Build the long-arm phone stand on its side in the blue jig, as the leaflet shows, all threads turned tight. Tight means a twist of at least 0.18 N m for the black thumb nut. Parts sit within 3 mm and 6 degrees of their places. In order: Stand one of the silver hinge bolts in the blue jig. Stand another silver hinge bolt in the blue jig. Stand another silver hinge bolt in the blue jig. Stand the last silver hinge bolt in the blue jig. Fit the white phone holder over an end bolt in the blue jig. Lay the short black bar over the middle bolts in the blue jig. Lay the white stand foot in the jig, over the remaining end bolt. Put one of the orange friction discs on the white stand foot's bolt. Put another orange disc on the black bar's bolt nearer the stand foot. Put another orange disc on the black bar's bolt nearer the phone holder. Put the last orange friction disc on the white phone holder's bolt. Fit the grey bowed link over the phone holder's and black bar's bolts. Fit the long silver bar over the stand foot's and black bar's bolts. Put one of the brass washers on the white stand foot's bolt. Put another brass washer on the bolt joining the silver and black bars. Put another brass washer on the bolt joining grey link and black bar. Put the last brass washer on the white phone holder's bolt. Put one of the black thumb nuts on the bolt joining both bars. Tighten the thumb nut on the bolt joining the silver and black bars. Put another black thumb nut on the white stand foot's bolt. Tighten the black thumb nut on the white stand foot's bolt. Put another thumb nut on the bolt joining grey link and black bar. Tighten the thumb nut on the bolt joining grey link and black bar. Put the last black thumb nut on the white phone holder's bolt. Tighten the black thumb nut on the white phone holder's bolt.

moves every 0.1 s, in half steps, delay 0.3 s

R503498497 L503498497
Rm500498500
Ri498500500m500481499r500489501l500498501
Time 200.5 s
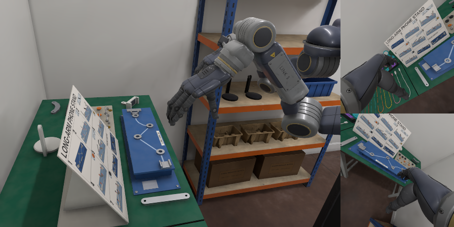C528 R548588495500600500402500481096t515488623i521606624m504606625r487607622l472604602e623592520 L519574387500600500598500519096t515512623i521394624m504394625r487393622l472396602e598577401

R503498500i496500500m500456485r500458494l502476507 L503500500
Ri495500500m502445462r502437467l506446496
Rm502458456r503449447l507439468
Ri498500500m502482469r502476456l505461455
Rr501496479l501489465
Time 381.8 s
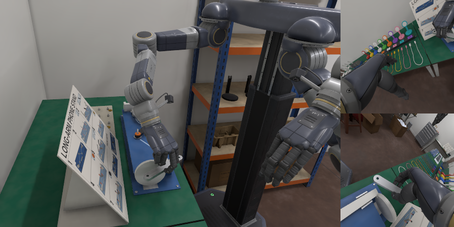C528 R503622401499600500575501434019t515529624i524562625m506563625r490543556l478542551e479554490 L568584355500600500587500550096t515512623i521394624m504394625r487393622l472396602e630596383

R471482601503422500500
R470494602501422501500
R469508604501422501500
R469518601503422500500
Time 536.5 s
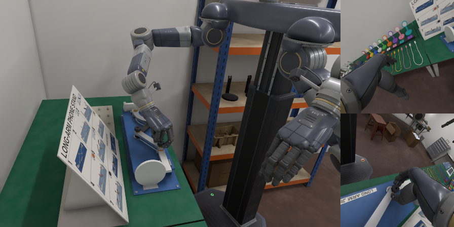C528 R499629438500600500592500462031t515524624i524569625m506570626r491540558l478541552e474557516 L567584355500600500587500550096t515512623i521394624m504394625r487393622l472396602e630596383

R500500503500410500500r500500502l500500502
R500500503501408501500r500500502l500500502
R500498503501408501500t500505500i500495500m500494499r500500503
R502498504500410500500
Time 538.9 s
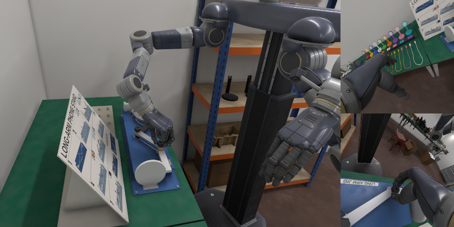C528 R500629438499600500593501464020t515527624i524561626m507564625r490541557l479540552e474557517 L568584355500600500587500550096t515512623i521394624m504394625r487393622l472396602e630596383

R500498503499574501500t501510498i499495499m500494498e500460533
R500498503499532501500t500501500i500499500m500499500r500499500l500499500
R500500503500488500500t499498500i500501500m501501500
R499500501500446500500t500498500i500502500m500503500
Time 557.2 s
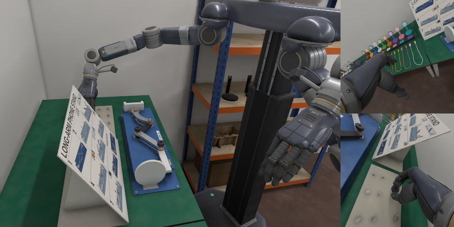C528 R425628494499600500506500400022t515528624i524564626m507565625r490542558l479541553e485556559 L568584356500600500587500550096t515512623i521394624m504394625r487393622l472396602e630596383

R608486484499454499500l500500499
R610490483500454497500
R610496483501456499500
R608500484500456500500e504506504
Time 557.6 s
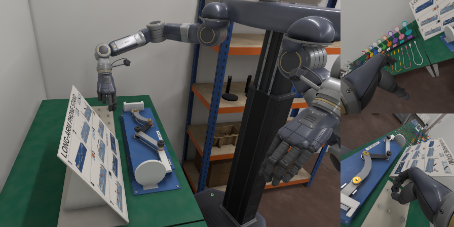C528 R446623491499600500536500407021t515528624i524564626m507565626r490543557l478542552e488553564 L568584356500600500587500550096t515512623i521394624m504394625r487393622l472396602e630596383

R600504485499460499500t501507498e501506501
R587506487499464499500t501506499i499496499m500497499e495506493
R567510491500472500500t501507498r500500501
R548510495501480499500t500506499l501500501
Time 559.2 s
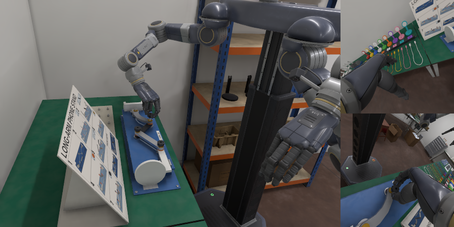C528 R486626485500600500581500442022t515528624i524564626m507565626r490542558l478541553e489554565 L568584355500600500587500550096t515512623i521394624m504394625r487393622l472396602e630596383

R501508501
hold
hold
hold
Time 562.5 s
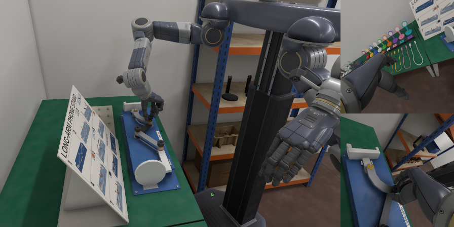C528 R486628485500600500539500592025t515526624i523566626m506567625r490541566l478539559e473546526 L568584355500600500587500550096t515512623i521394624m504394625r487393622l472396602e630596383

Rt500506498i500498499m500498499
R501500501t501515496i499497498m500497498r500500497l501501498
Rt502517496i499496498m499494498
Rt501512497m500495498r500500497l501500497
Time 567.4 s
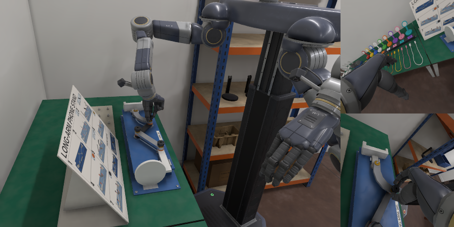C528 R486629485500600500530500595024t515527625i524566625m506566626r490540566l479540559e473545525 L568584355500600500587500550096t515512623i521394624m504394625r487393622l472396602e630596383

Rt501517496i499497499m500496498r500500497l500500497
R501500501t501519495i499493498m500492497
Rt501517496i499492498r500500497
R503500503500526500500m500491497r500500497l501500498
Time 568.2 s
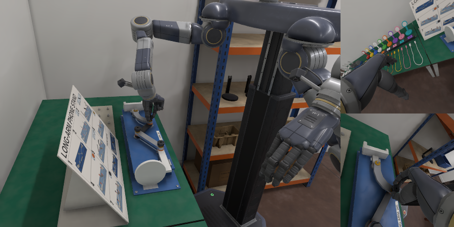C528 R486629485500600500544500590020t515529624i524564625m506565625r490540562l479540556e473547528 L568584355500600500587500550096t515512623i521394624m504394625r487393622l472396602e630596383

R501500501500594500500r500501497l500500498
R501500501500594500500
R501500501500594500500
R501500501499594501500r499501499l500501499
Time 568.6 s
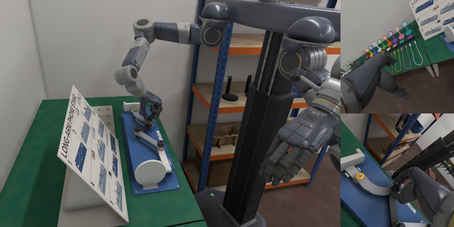C528 R486629485499600500592500538020t514529624i524563625m506565625r490540559l479540553e476550542 L568584355500600500587500550096t515512623i521394624m504394625r487393622l472396602e630596383

R501500501499594501500
R501500501500594500500
R501500501500594500500t504516496i498493498r500502499l500501499
R501500501500594500500e559492569
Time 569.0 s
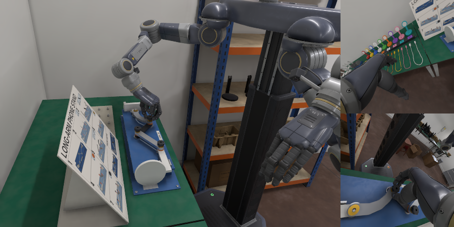C528 R486629485499600500594501467020t514529624i524563625m506565625r490541557l479541552e485552560 L568584356500600500587500550096t515512623i521394624m504394625r487393622l472396602e630596383

R501500501500594500500
R500500500499584501500
R500500500499568501500
R500500500500556500500
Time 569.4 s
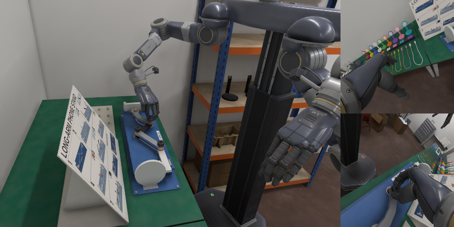C528 R486629485500600501556501417020t515529624i524564625m506565625r490543556l478542551e494551571 L568584355500600500587500550096t515512623i521394624m504394625r487393622l472396602e630596383

R500500500500548500500t501512496i499494498m500494497
Rt500504499i500498499m500498499e486452485
R501500501500496500500t500499500i500501500m500501500
R501500501500464500500t500498500i500503500m500502500e514558518
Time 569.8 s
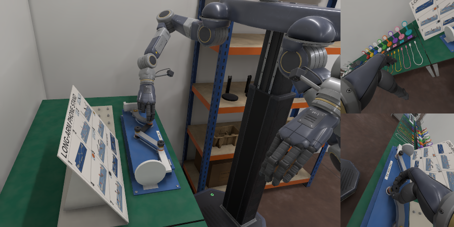C528 R486629485500600501500501400020t516529625i524564625m506564625r490543556l478542551e498537575 L568584356500600500587500550096t515512623i521394624m504394625r487393622l472396602e630596383

R501500501500440500500t500497500i500504500m500503500
R501500501499428499500t500496500i500504500m500504500
R503500500500412500500t500495500i500505500m500505500r500498504l500498504
R503498500500398500500t500497500r500499503l500499503e446536441
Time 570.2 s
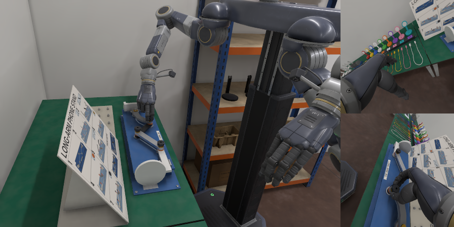C528 R486629485500600501511501401025t516526625i524566625m506566625r490543556l478542551e499544576 L568584355500600500587500550096t515512623i521394624m504394625r487393622l472396602e630596383

R503498500500394500500r500498507l501498506
R501498501500394500500r500500504l500500503
R500498503500392500500r500500504l500500503
R502500504500392500500r500500502l500500502
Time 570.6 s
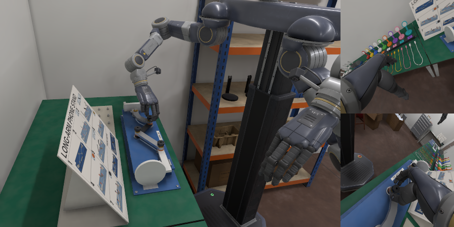C528 R486629485500600500573500431034t516522625i524571625m506571625r490542559l478541554e489552565 L567584356500600500587500550096t515512623i521394624m504394625r487393622l472396602e630596383

R503500503501394501500r500500502
R501500501501394501500
R499500501500394500500r500499501l501500501
R501500501500394500500t500505500i500497500m500496500r500499502l501499502
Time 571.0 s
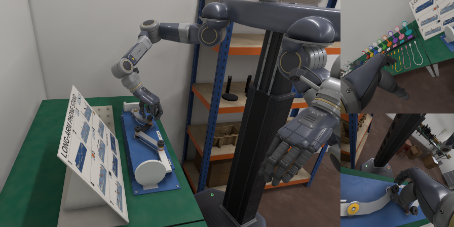C528 R486629485500600499600500497035t515522625i524571625m506572625r490541563l478540557e479551550 L567584355500600500587500550096t515512623i521394624m504394625r487393622l472396602e630596383

R503498503500394500500t500506500i500496500m500495500
R500498503500400500500m500495500
R501500501500440500500t499505500i500496500m500495500
R501500501500480500500t499500500i500496500m500495500
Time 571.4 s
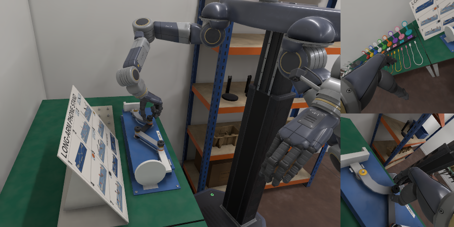C528 R486629485500600500570500571033t516523625i524571625m506571625r490540565l479540559e474547532 L568584355500600500587500550096t515512623i521394624m504394625r487393622l472396602e630596383

Ri500496500m500499500
Ri500496500
Ri500496500
Ri500495500m500501500
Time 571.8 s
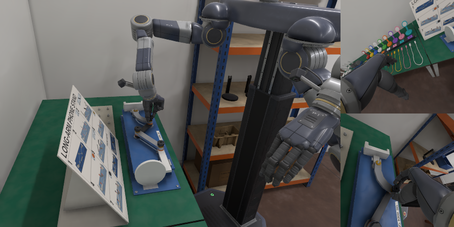C528 R486629485500600500529500596024t516526625i524565625m506565626r490540566l479539560e473544524 L568584355500600500587500550096t515512623i521394624m504394625r487393622l472396602e630596383

R501500501500524500500t500507498i499499499m500497499r500500499l500500499
R501500501500562500500t500511498i499498499m500496499r500500497l500500497
R501500501500586500500
R503500503500594500500i499496499m500495498r500500497l501500497e510526558
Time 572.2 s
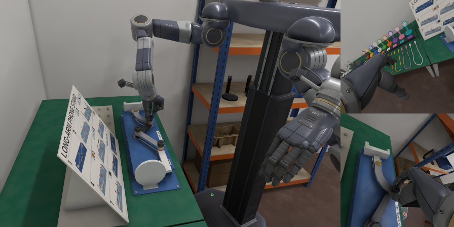C528 R486629485500600500532500595023t516526625i524562626m506566625r490540566l479539560e473544524 L568584355500600500587500550096t515512623i521394624m504394625r487393622l472396602e630596383

R503500503499596501500t502510497i499495498m500493497r500500497l501501497
R501500501499594501500t502511497i499494498r500500497
R503500500500594500500r500500497l500500498
R503498500500594500500i499495499r500500497l500500498
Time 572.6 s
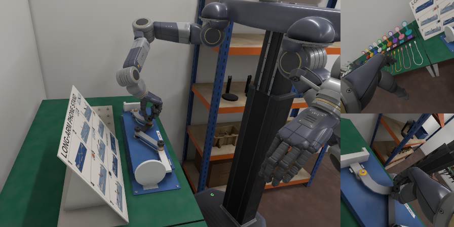C528 R486629485500600500588500548021t515528625i524563625m506565625r490540562l479539556e475549537 L567584355500600500587500550096t515512623i521394624m504394625r487393622l472396602e630596383

R501498501500594500500l500500498
R501500501500594500500m499494498r500501497l500501498
R501500501499594501500e554508581
R500498500499594501500
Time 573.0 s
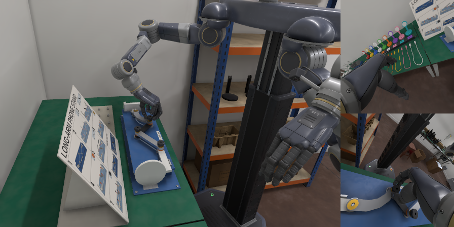C528 R486629485500600501597500477021t516528624i524563625m507565625r490540559l479540553e482551554 L568584356500600500587500550096t515512623i521394624m504394625r487393622l472396602e630596383

R500498500500596500500r499501499l500501499
R500500500500596500500
R500500500499586501500t501512497r499501499l500501499
R500498500499570501500t501513497i499494498m500493498r500502499e522458523
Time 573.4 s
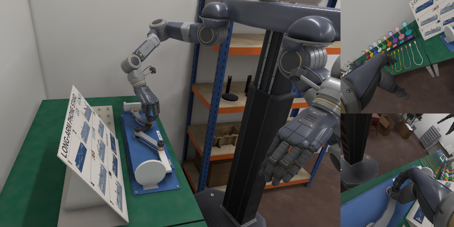C528 R486629485500600501557501418020t516528624i524563625m506565625r490541557l478541552e494551571 L568584356500600500587500550096t515512623i521394624m504394625r487393622l472396602e630596383

R500500500500562500500t501515496i499493498m500492498
R500500500500550500500t501509498i499496499m500495499r500501500e482424478
R500498500500522500500t500502500i500499500m500499500r500499500
R500500500500490500500t500499500i500501500m500501500
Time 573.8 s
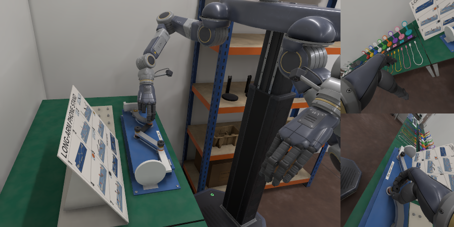C528 R486629485500600501503501400020t516529624i524562625m506565625r490543556l478542551e499540576 L568584356500600500587500550096t515512623i521394624m504394625r487393622l472396602e630596383

R500500503500458500500t500498500i500503500m500503500r500499500e517568520
R500500503500436500500t500497500i500504500m500504500
R501498501499424499500t499495500i500507500m500505500r500499501l500499501
R503498500499410499500r500500504l500498504
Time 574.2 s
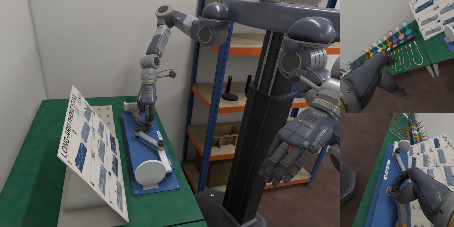C528 R486629485500600501508501400024t516527625i524564625m506566626r490542556l478542551e499541576 L568584355500600500587500550096t515512623i521394624m504394625r487393622l472396602e630596383

R503500500500398500500r500499503l500499503
R503500500500394500500t500499500r500499507l501499506
R501498501500392500500r500499505l501500503
R501498501500392500500l500500503
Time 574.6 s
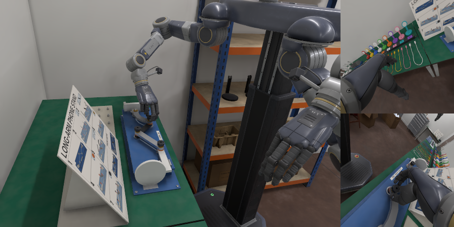C528 R486629485500600500568500427034t515522625i524571625m506571626r490541559l478540554e491551568 L567584356500600500587500550096t515512623i521394624m504394625r487393622l472396602e630596383

R501500501500394500500r500500502l500500502
R503500503500394500500r500500502e461494409
R500498503500394500500
R500498503500394500500
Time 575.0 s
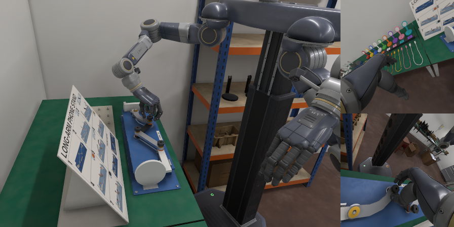C528 R486629485500600500600500501035t515522625i524571625m506571626r490540564l478540558e479550548 L567584355500600500587500550096t515512623i521394624m504394625r487393622l472396602e630596383

R501500501501394501500t500506500i500495500m500494500l501499501
R501500501500394500500
R500500503500408500500t500506500i500495500m500494500
R501500501500448500500t500506500i500495500m500494500
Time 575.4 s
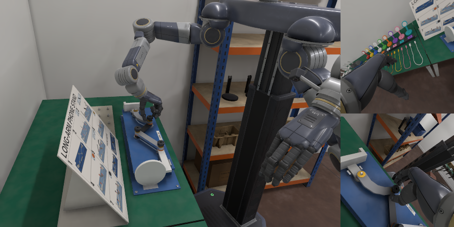C528 R486629485500600500567500574033t515523625i524570625m506570626r490540566l478539559e474547531 L568584355500600500587500550096t515512623i521394624m504394625r487393622l472396602e630596383

Rt499500500i500495500m500494500
Ri500495500m500499499
Rt500508498i499498499m500497498
Rt501516496i499497499m500495498r500500498l500501498
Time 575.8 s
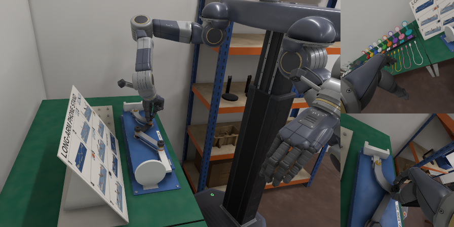C528 R486629485500600500529500596022t516527625i524564626m506564626r490540566l479539560e473544524 L568584355500600500587500550096t515512623i521394624m504394625r487393622l472396602e630596383

Rt502518495i499497498m500494497r500500497l501500497
Rt501514496i499495498
R503498503499504501500m500493497r500500497l501500497
R502498504499536501500r500500497
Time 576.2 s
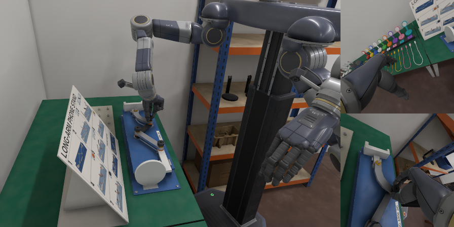C528 R486629485500600500530500595021t515528625i524564626m506564626r490540565l479539559e473544524 L568584355500600500587500550096t515512623i521394624m504394625r487393622l472396602e630596383

R502498504500574500500l500500498
R500498503500592500500t501513497r500500497l500500498
R501500501500596500500i499494499m500492498l500500498e512526559
R503500503500594500500t502515496i499493498m500491497r500501497l500501498
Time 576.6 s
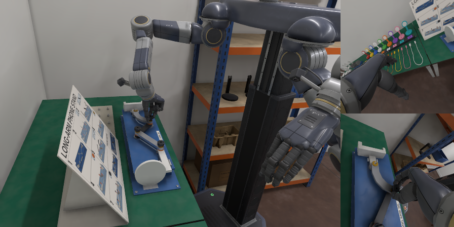C528 R486629485500600500555500583020t515529624i524564625m506564625r490540561l479539555e473546528 L568584355500600500587500550096t515512623i521394624m504394625r487393622l472396602e630596383

R501498501500594500500l500501498
R501498501500594500500t502518495
R501498501499594501500i498493498m500490496r499501499l500501499
R501500501499594501500
